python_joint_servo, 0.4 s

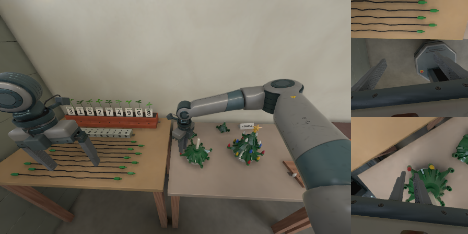R joints 99 27 -110 106 94 -72 33, 574 -104 839, 0 0 -100, 68 -73 0, 22. L joints 138 59 -124 134 112 -81 66, 416 302 1014, 0 0 -100, 0 -100 0, 128. Torso joints 631. Base. Camera 143 -9 1373, 81 -10 -58, -12 -99 0
right.servo_j([1.735, 0.480, -1.927, 1.844, 1.638, -1.262, 0.580])
right.gripper.move(0.022)
left.servo_j([2.400, 1.034, -2.159, 2.335, 1.961, -1.419, 1.150])
left.gripper.move(0.128)
torso.move(0.631)
base.move(0.000, 0.000, 0.000)

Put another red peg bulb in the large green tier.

right.servo_j([1.799, 0.708, -1.954, 2.097, 1.602, -1.281, 0.710])
left.servo_j([2.399, 1.034, -2.160, 2.335, 1.960, -1.419, 1.150])
